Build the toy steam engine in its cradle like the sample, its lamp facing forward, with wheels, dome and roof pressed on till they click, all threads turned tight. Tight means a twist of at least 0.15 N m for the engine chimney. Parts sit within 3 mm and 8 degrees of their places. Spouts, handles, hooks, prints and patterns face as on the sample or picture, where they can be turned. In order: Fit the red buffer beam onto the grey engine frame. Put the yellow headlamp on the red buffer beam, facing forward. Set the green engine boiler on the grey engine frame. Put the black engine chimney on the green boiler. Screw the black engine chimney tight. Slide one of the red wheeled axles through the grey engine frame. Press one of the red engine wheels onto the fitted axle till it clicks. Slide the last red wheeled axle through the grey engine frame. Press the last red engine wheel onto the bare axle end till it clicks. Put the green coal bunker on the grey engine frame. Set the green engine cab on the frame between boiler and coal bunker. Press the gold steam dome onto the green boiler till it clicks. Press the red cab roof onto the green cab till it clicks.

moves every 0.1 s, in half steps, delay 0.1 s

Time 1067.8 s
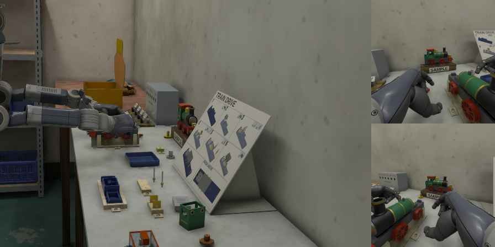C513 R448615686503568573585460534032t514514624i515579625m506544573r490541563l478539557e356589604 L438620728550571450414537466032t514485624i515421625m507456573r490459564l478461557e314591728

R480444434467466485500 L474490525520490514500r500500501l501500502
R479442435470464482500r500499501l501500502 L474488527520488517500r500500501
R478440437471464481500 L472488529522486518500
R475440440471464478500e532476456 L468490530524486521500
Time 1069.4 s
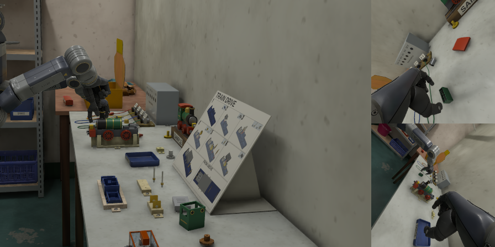C513 R432584639525594522494479598032t514514624i515579625m506543574r490540566l479539560e362578579 L410619757487595529419507442032t515485624i515421625m507456574r490460566l479461560e319590728

hold
hold
hold
R499500501
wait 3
L497508500t501503500i500497500
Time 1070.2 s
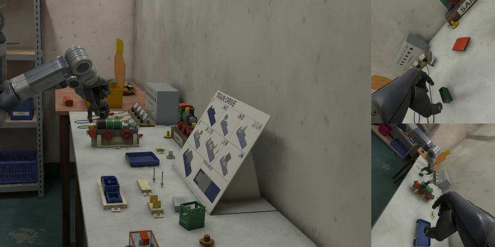C513 R432584640525594521494480598032t514514624i515579625m506543574r490540566l479539560e363578579 L410619756488595529419507442032t515485624i515421625m507456574r490460566l479461560e318590728

L497520500
L497534500t500503500i500497500
L499542501
L499536501
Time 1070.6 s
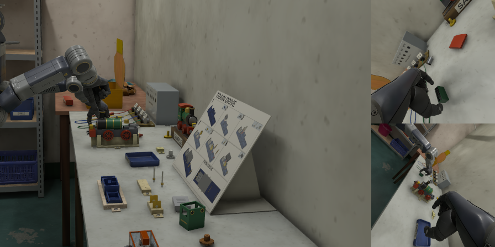C513 R432584640525594521494480598032t514514624i515579625m506543574r490540566l479539560e363578579 L410625756487595529419507442036t515488624i515418625m507456574r490460566l479461560e317591727

L497522500
L497510500
hold
hold
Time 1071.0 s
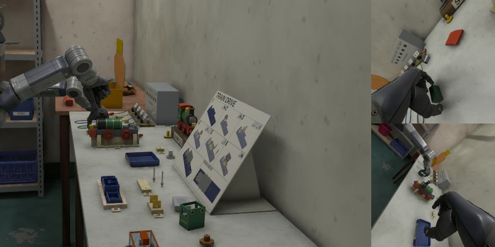C513 R432584640525594521494480598032t514514624i515579625m506543574r490540566l479539560e363578579 L410630756488595529419507442037t515489624i515418625m507456574r490460566l479461560e317591727

hold
Lt500491500i500509500
Lt500487500i500512500
Lt500488500i500512500
Lt500499500i500502500
Lt501489497i502513497m500500499r500500498l500500498
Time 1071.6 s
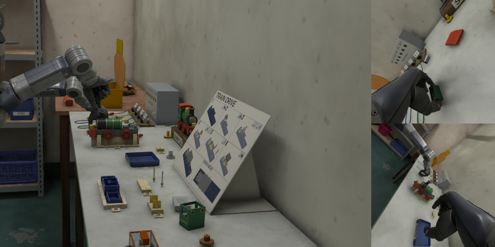C513 R432584640525594521494480598032t514514624i515579625m506543574r490540566l479539560e363578579 L410630757488595529419507442023t515480625i515426625m507456574r490460566l479461560e316591727

Lt502477493i503524493m500500497r500500497
Lt503470491i504529491l501500497
Lm500500497r500500497
L497490500t503470491i504530490m500500497r500500497l501499498
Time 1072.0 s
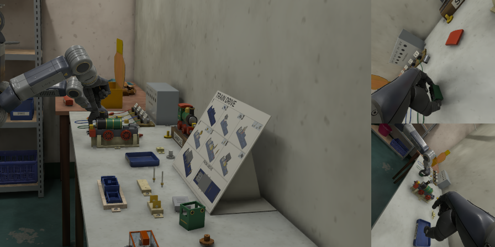C513 R432584640525594521494480598032t514514624i515579625m506543574r490540566l479539560e363578579 L410630757488595529419507442021t515478624i515428625m507456571r490460564l479461557e316591727

L499476499500504500500t503469490m500500497r500500497l500500498
L507462490500518500500m500500497r500500497l500500498
L519454477500538500500
L533450463500554500500m500500497r500499497l500499498e502498516
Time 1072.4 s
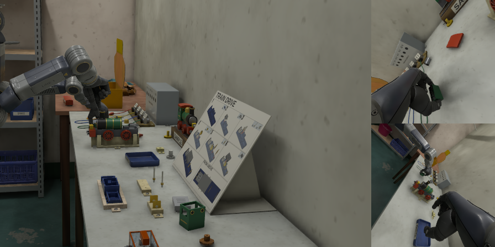C513 R432584640525594521494480598032t514514624i515579625m506543574r490540566l479539560e363578579 L411626756488595529417507445021t515479624i514429625m507456568r490460561l479460555e316591727

L543452452500560500500
L550458448500562500500m500500497r500499498l500499498
L555462442500564500500
L555466442500564500500m500499498r499499498
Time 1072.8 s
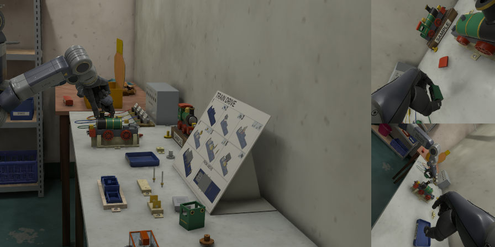C513 R432584640525594521494480598032t514514624i515579625m506543574r490540566l479539560e363578579 L419616747501595532402507483021t515479624i514429625m507456565r490459558l479460553e319590731

L557468441499564499500t502469490l500499499
L557472441499564499500
L557474441500564500500
L558478442499564501500
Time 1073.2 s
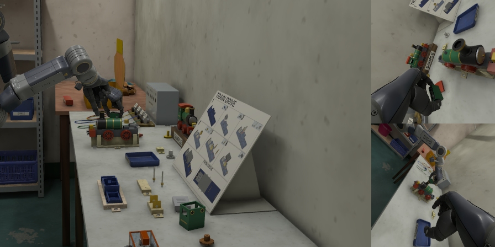C513 R432584640525594521494480598032t514514624i515579625m506543574r490540566l479539560e363578579 L434608732517595527407506537022t515478624i514429625m507455563r490458556l478458551e330585740

L558484442497566500500e574446544
L554488447499564499500
L549492452500560500500
L543498458499554501500
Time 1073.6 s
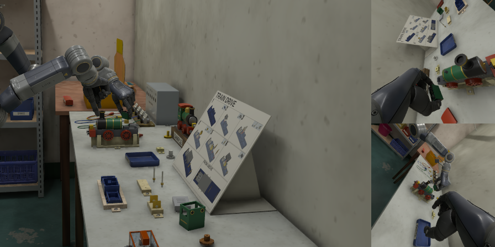C513 R432584640525594521494480598032t514514624i515579625m506543574r490540566l479539560e363578579 L447604719527595516436506577022t515478624i514429625m507455563r490458556l478458551e346574749

L535506467497548500500
L522512477499538499500
L508512489499524499500
L500508497499512499500
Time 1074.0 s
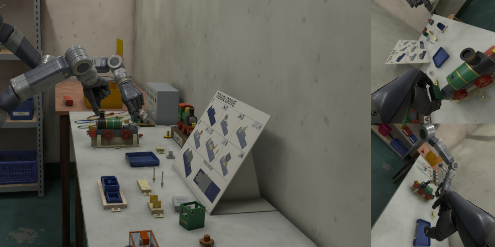C513 R432584640525594521494480598032t514514624i515579625m506543574r490540566l479539560e363578579 L456606710530595505468506594022t515478624i514429625m507455563r490458556l478458551e359564746

L497504500
hold
hold
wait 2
L497500503
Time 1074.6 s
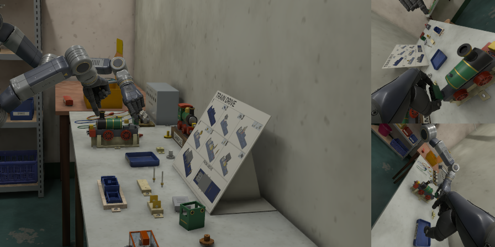C513 R432584640525594521494479598032t514514624i515579625m506543574r490540566l479539560e363578579 L456607710531595502473506596022t515478624i514429625m507455563r490458556l478458551e361564745

hold
hold
hold
L497504500500504497500
L497508500500508497500
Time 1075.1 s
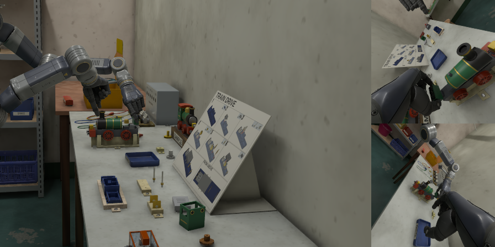C513 R432584640525594521494480598032t514514624i515579625m506543574r490540566l479539560e363578579 L456607710531595502473506596022t515478624i514429625m507455563r490458556l478458551e360564745

L497510500
L499508501
L497508500
L497508500
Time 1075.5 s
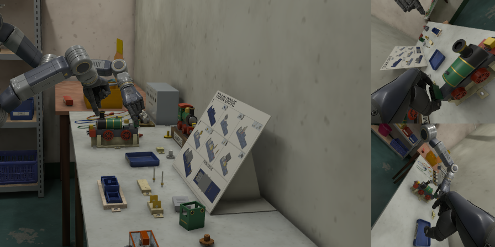C513 R432584640525594521494480598032t514514624i515579625m506543574r490540566l479539560e363578579 L456610710532595501476507597022t515478624i514429625m507455563r490458556l478458551e361564745

L497510500
L497510500
L497512500
L497512500
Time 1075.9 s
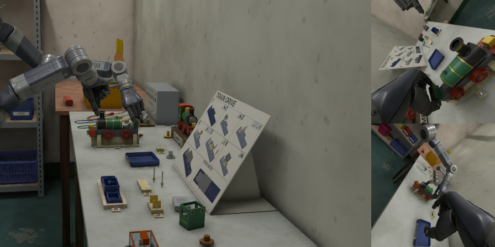C513 R432584640525594521494480598032t514514624i515579625m506543574r490540566l479539560e363578579 L456611710532595501476507597022t515478624i514429625m507455563r490458556l478458551e361564744

L497512500
L496516501
L496520501
L496522501
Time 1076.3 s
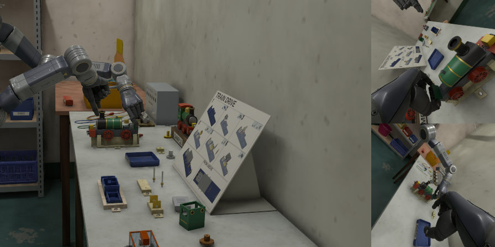C513 R431584640525594521494479598032t514514624i515579625m506543574r490540566l479539560e363578579 L456612710533594501476507597021t514478624i514429625m507455563r490458556l478458551e360565744

hold
L497522500
hold
L496522501
L496520501t503477494i504523494r500499500
L497510500t501492499i501508499
L499500501500502500500t500501500i500499500r500501500
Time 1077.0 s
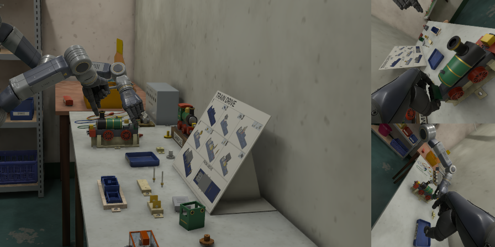C513 R431584640525594521494480598032t514514624i515579625m506543574r490540566l479539560e363578579 L456612710533594501476507597021t513478624i514429625m507455563r490458556l478458551e360565744

L499498501t500502500i500498500r500501500
L497496500t500503500i500497500
L497480500t499504500i500497500
L497462500500496500500t500508500i500493500m500501505r500500503l501502502
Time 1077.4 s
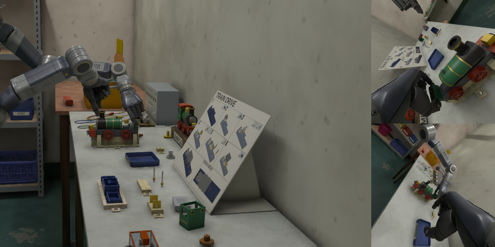C513 R432584640525595521494480598032t514514624i515579625m506543574r490540566l479539560e363578579 L456612710533594501477507597026t514481624i514426625m507455563r490459556l478458551e360565744

L497456500501484499500t501505500i501495500m500501506r500501503l501503503
L496460499500472500500m500500506r500501507l500501504
R497500500 L497468497500462500500m500500506l500501503e483508512
L499474499500456500500m500500505r500500503
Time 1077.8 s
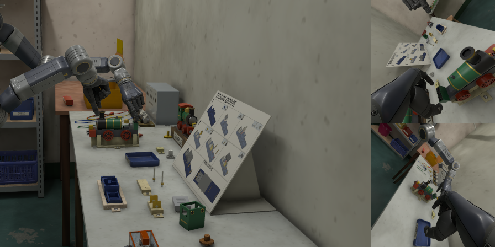C513 R432584640525594521494480598032t514514624i515579625m506543574r490540566l479539560e363578579 L456604710533594505465507594034t514487624i515420625m507456568r490460560l478461554e358566746

L497478497497456500500m500501504r500500502l501500502
L499482499497456500500r500500502l501500502
L499486499500456500500r500500502
L497490497500458500500r500500502l500500502
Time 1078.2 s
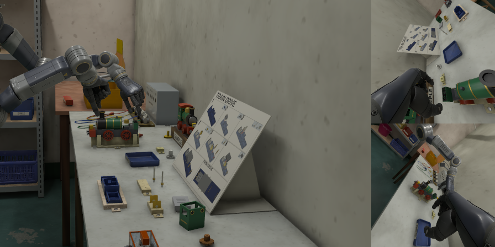C513 R432584640525594521494480598032t514514624i515579625m506543574r490540566l479539560e363578579 L456599710530594514440508579034t514487624i515420625m507457573r490460564l479461557e355568747

L497496497500470500500l500500502
L499498499500482500500
L499500501500490500500
hold
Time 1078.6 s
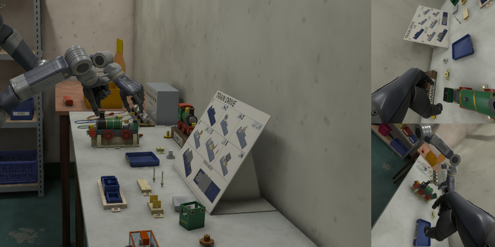C513 R432584639525594521494479598032t514514624i515579625m506543574r490540566l479539560e363578579 L456598710525594521420508560034t514487624i515420625m507457574r490460566l479461559e354570744

hold
hold
B501499499
B502494497
B504487495
